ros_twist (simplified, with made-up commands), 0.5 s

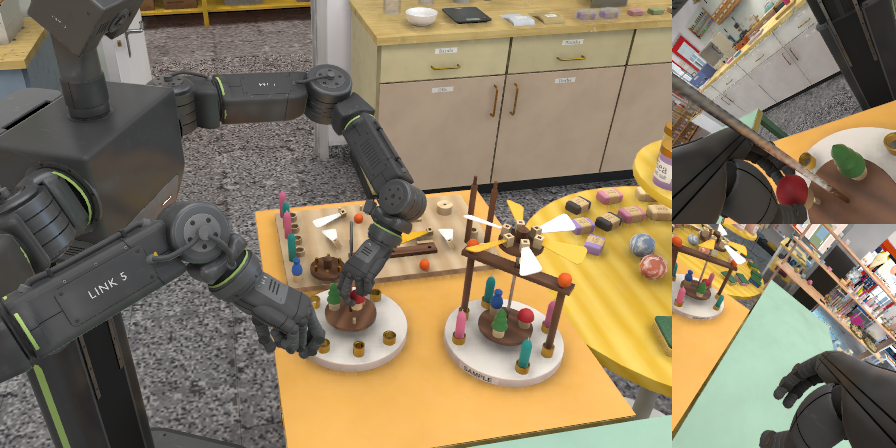R 454 -252 334, 0 0 -100, 99 17 0, 30, tips 12 18 104, 20 61 105, 6 60 105, -8 34 55, -18 33 50. L 458 116 118, -1 -2 -100, 55 84 -2, 25, tips 12 -21 104, 19 -58 105, 5 -58 105, -9 -36 47, -18 -35 43. Base. Camera 668 -802 909, -22 80 -56, 97 26 -1

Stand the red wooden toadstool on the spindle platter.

right_twist: {linear: {x: 0.000, y: 0.001, z: 0.000}, angular: {x: 0.00, y: 0.00, z: 0.00}}
right_gripper: {position: 0.030}
right_thumb: {thumb_x: 0.000, thumb_y: 0.000, thumb_z: 0.000}
right_index: {index_x: 0.000, index_y: 0.000, index_z: 0.000}
right_middle: {middle_x: 0.000, middle_y: 0.000, middle_z: 0.000}
right_ring: {ring_x: 0.000, ring_y: 0.000, ring_z: 0.000}
right_little: {little_x: 0.000, little_y: 0.000, little_z: 0.000}
left_twist: {linear: {x: -0.001, y: -0.003, z: -0.016}, angular: {x: 0.01, y: 0.00, z: -0.01}}
left_gripper: {position: 0.010}
left_thumb: {thumb_x: 0.000, thumb_y: 0.000, thumb_z: 0.000}
left_index: {index_x: 0.000, index_y: 0.000, index_z: 0.000}
left_middle: {middle_x: 0.000, middle_y: 0.000, middle_z: 0.000}
left_ring: {ring_x: 0.000, ring_y: 0.000, ring_z: 0.000}
left_little: {little_x: 0.000, little_y: 0.000, little_z: 0.000}
cmd_vel: {linear: {x: 0.000, y: 0.000}, angular: {z: 0.000}}
